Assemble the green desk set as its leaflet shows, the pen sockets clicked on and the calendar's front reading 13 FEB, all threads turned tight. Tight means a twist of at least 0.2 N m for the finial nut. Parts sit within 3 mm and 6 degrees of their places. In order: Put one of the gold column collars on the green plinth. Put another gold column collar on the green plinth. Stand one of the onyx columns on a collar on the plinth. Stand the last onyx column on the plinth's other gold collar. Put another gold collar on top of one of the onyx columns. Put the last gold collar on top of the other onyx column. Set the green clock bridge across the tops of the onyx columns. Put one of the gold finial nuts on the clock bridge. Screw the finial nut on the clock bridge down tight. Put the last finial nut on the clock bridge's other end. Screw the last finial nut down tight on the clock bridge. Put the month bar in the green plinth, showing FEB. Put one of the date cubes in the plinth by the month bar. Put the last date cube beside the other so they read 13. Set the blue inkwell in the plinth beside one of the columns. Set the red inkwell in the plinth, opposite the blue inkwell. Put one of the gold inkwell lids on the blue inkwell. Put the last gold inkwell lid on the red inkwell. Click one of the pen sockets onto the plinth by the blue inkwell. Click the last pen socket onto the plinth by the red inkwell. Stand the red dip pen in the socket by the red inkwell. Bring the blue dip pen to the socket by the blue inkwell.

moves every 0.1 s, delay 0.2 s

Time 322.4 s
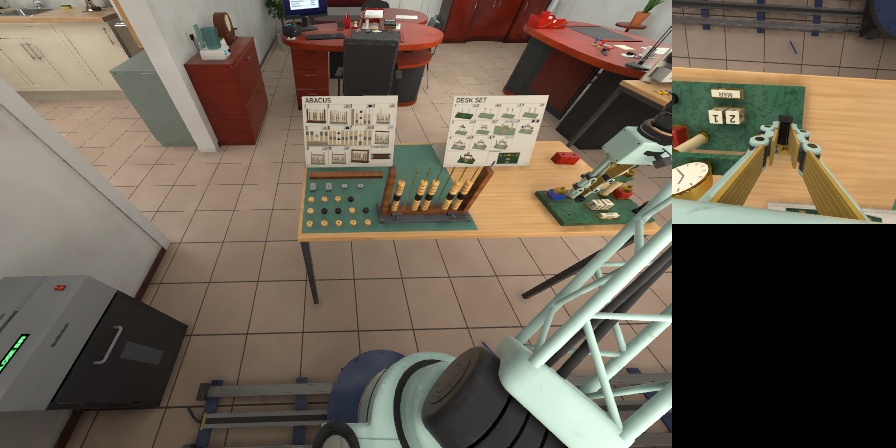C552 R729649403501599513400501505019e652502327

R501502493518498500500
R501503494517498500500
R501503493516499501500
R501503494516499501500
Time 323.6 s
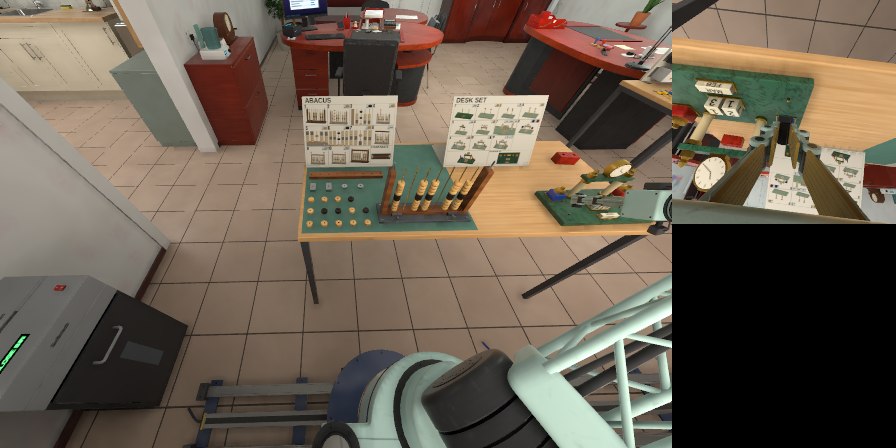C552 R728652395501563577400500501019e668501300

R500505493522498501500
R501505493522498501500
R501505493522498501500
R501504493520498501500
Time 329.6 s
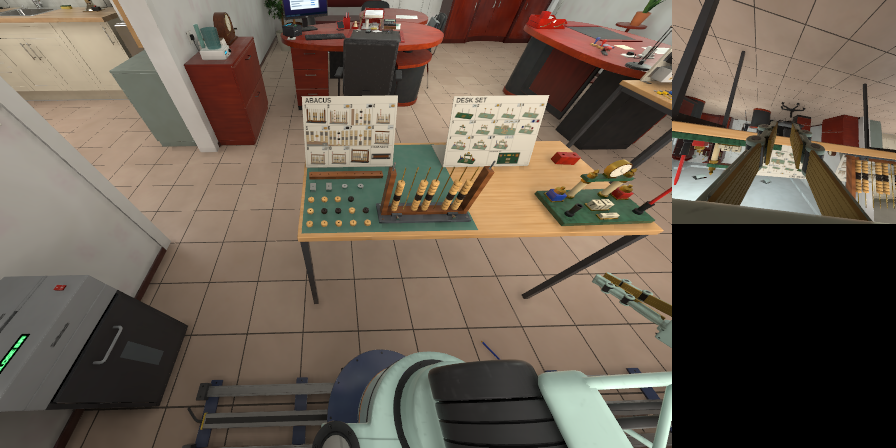C552 R731685328482538591402500480027e704540250

R502555481488496497500
R502555481488496497500
R501555481488496497500
R501554482488496496500
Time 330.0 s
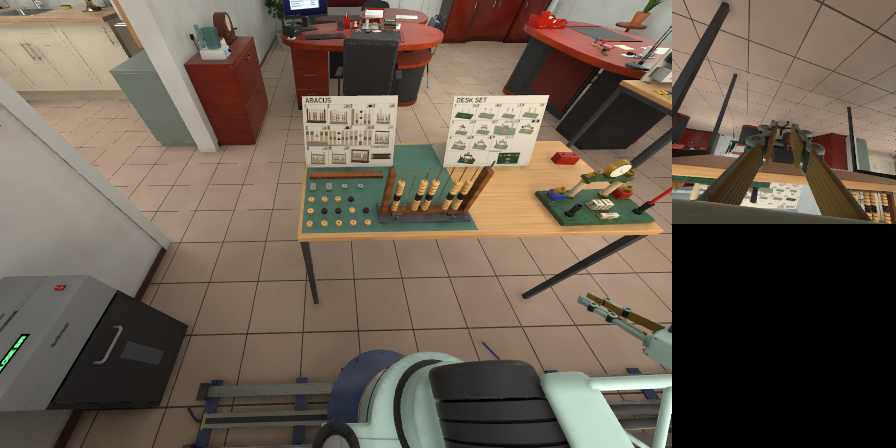C552 R731711318477553582404500473027e709556248

R502554481488496495500
R501555481488497495500
R502554481488497495500
R502554482488496495500
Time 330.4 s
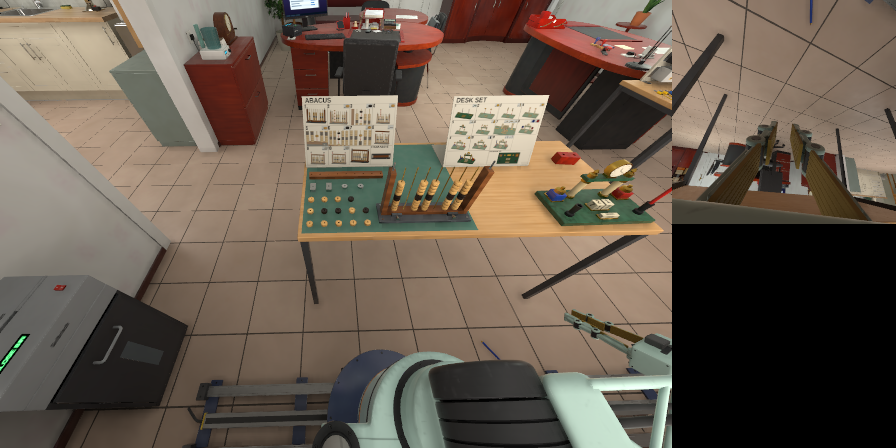C552 R731731311474563573406500467027e712565248

R502554481488496495500
R501555481489496495500
R501554481489497495500
R502555482489497494500
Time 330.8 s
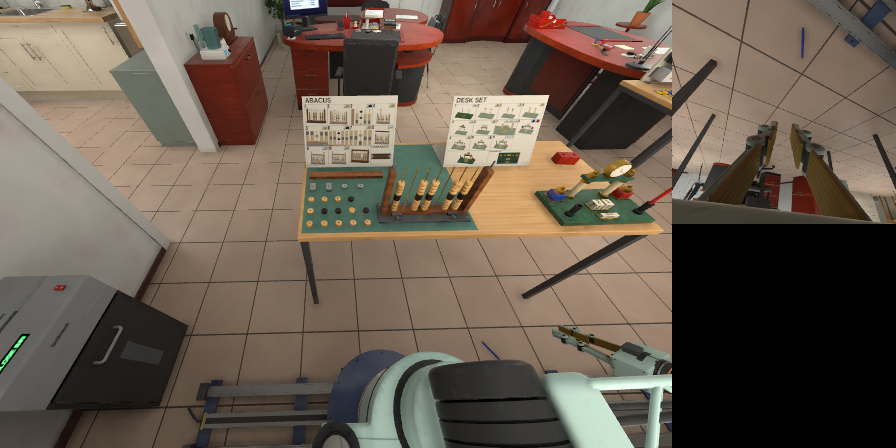C552 R732757302473574561408500460027e715583249

R502554482488496494500
R501554482488496494500
R501555484489496494500
R499556488489496493500
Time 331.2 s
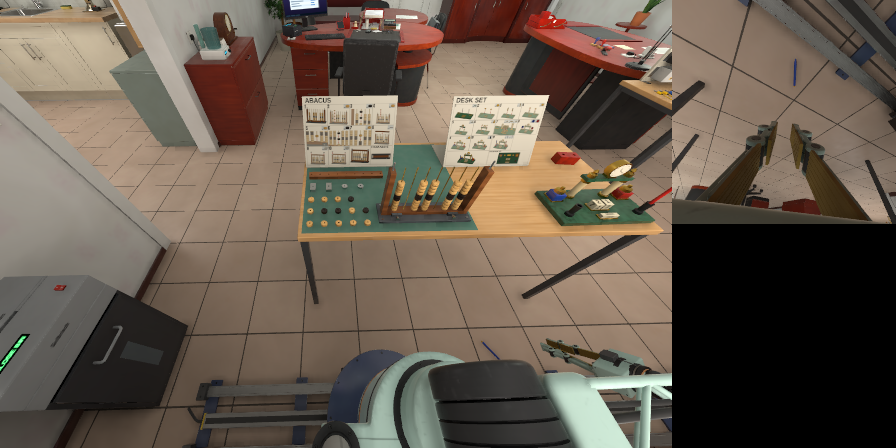C552 R732777295474582551411500455027e716594250

R498555492489497493500
R498552496490497493500
R497549499491497493500
R496546503491497494500
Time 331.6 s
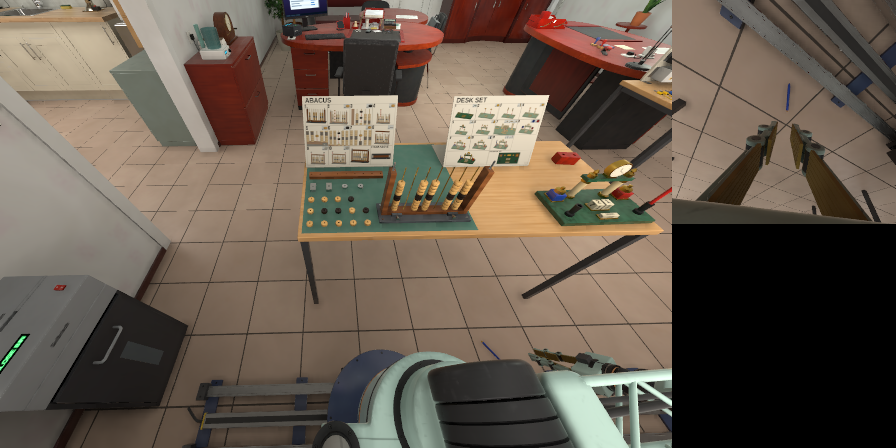C552 R732803290478590537414499449027e716614256

R494545506492497494500
R494545508494498495500
R494544511496499496500
R494538510
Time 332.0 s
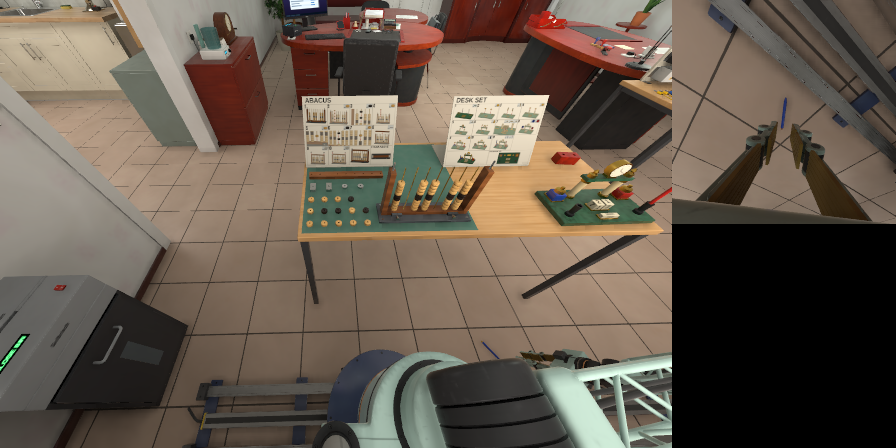C552 R729823291481594528416499445027e713630264

R495529508
R498517506
R500507504
R500501501
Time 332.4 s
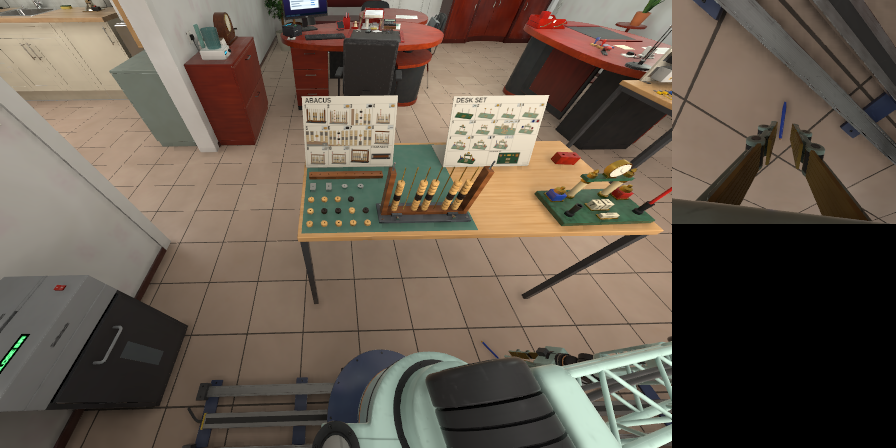C552 R727836295482595526417499445027e710642268

hold
hold
R499508502
R498516503
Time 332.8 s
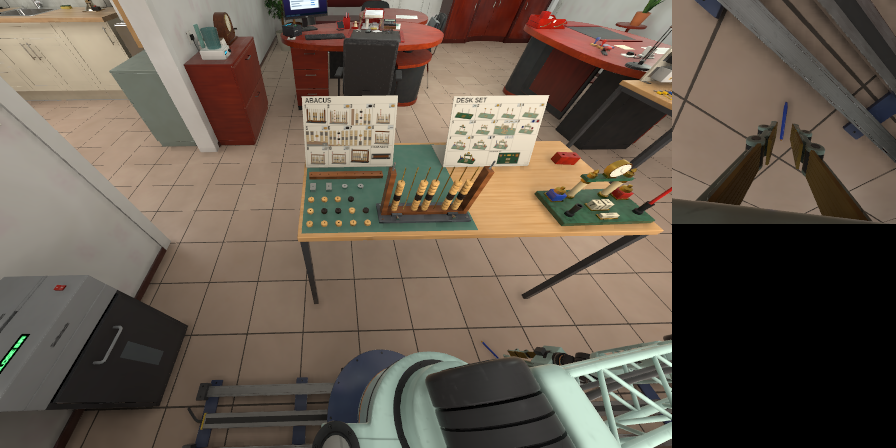C552 R727836295483595526416500445027e710642268

R496523505500499500500
R496524506
R495526507
R496525508
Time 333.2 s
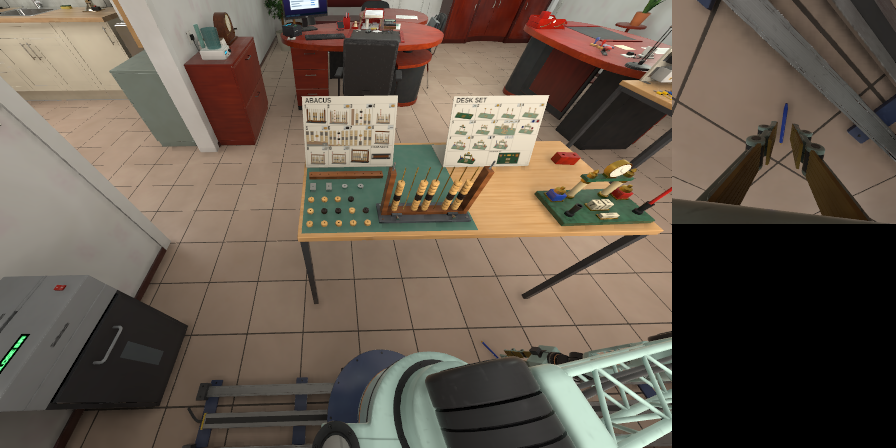C552 R726843296482595525417499444027e708648269

R496524507
R496522506
R498516504501500498500
R498510503
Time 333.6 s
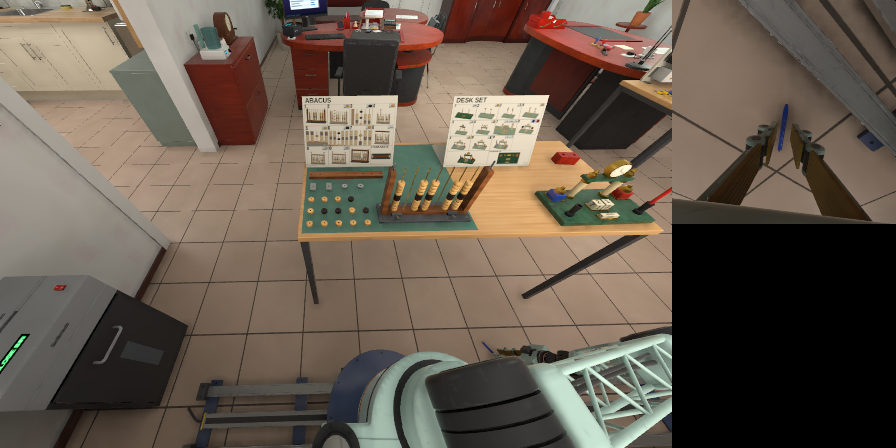C552 R724854300482595525417499444027e703662271

R500506502
R500506502
hold
R499502500
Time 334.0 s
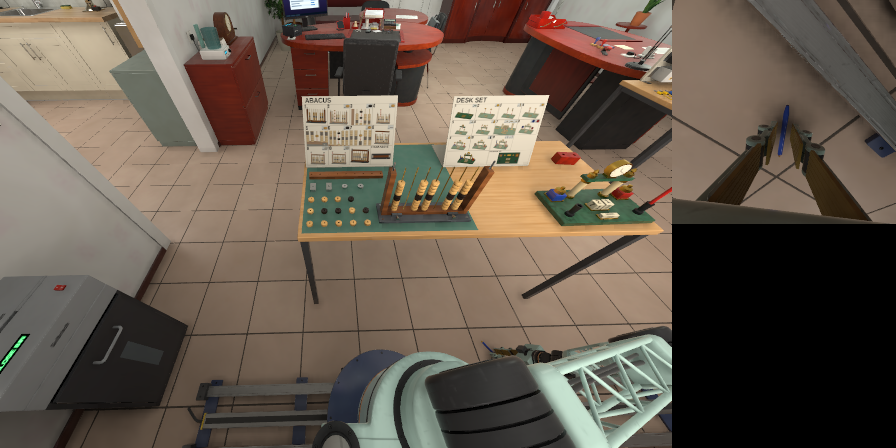C552 R723858301483595526417500444027e701665272

hold
hold
hold
R500500500500500500473
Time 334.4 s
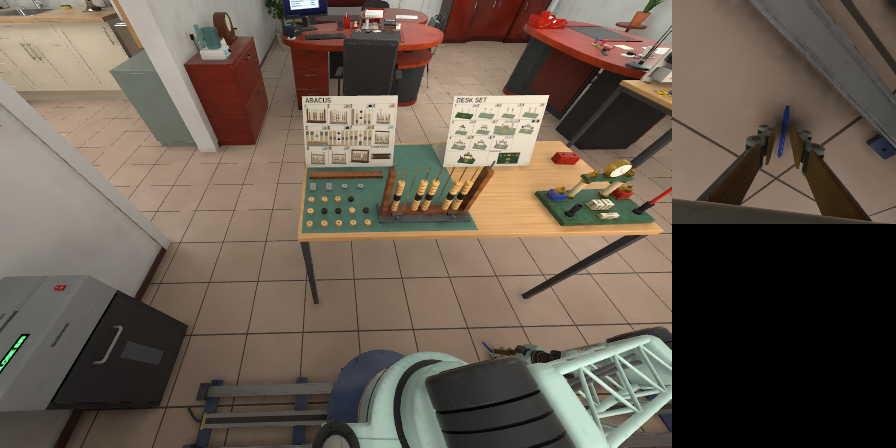C552 R723858301483595526417501444027e701666272

hold
hold
hold
hold
hold
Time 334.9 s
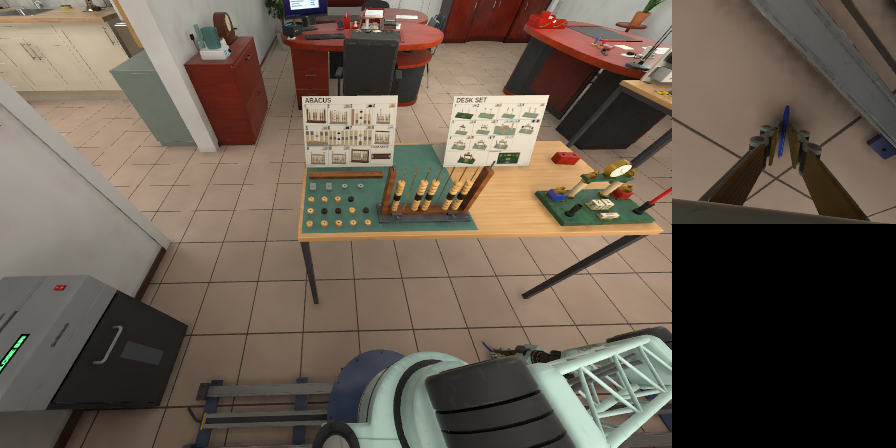C552 R723858301483595526417501444013e701666272

hold
hold
R500490500
R500479500
